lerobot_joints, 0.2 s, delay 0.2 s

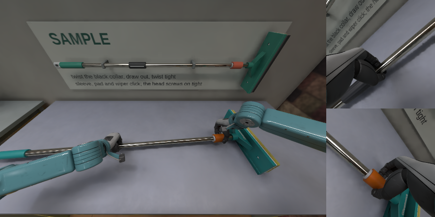R joints 76 61 -80 113 56 -73 50, 484 -291 60, -24 -10 -97, 97 6 -24, 35, tips 13 22 124, 21 71 125, 5 72 125. L joints 46 56 -66 134 15 -83 79, 438 215 35, 8 0 -100, -99 -11 -8, 0, tips 12 -44 121, 21 -53 124, 5 -53 123. Torso joints 270. Base. Head 0 41. Camera 167 0 532, 75 0 -66, 0 -100 0
{"right_j1.pos": 76.3, "right_j2.pos": 61.2, "right_j3.pos": -80.2, "right_j4.pos": 112.7, "right_j5.pos": 55.6, "right_j6.pos": -72.9, "right_j7.pos": 49.7, "right_grip.pos": 37, "right_thumb_x.pos": 13.0, "right_thumb_y.pos": 21.9, "right_thumb_z.pos": 124.1, "right_index_x.pos": 21.3, "right_index_y.pos": 71.3, "right_index_z.pos": 125.0, "right_middle_x.pos": 4.8, "right_middle_y.pos": 72.5, "right_middle_z.pos": 125.0, "left_j1.pos": 46.5, "left_j2.pos": 55.7, "left_j3.pos": -66.0, "left_j4.pos": 133.6, "left_j5.pos": 14.9, "left_j6.pos": -83.2, "left_j7.pos": 78.6, "left_grip.pos": 0, "left_thumb_x.pos": 11.9, "left_thumb_y.pos": -44.3, "left_thumb_z.pos": 121.3, "left_index_x.pos": 21.0, "left_index_y.pos": -53.4, "left_index_z.pos": 124.0, "left_middle_x.pos": 4.5, "left_middle_y.pos": -53.2, "left_middle_z.pos": 123.0, "t1.pos": 269.9, "forward.pos": 0.0, "left.pos": 0.0, "turn_left.pos": 0.0, "pan.pos": 0.1, "tilt.pos": 41.3}

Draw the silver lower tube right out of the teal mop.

{"right_j1.pos": 76.1, "right_j2.pos": 62.1, "right_j3.pos": -80.1, "right_j4.pos": 112.3, "right_j5.pos": 55.8, "right_j6.pos": -72.3, "right_j7.pos": 48.8, "right_grip.pos": 21, "right_thumb_x.pos": 14.0, "right_thumb_y.pos": 24.7, "right_thumb_z.pos": 124.1, "right_index_x.pos": 21.3, "right_index_y.pos": 69.3, "right_index_z.pos": 125.0, "right_middle_x.pos": 3.8, "right_middle_y.pos": 72.4, "right_middle_z.pos": 125.0, "left_j1.pos": 46.5, "left_j2.pos": 56.2, "left_j3.pos": -65.8, "left_j4.pos": 133.8, "left_j5.pos": 15.1, "left_j6.pos": -83.0, "left_j7.pos": 78.6, "left_grip.pos": 0, "left_thumb_x.pos": 7.5, "left_thumb_y.pos": -57.4, "left_thumb_z.pos": 116.2, "left_index_x.pos": 20.1, "left_index_y.pos": -42.9, "left_index_z.pos": 119.8, "left_middle_x.pos": 4.6, "left_middle_y.pos": -50.8, "left_middle_z.pos": 121.9, "t1.pos": 270.0, "forward.pos": 0.0, "left.pos": 0.0, "turn_left.pos": 0.0, "pan.pos": 0.1, "tilt.pos": 41.3}
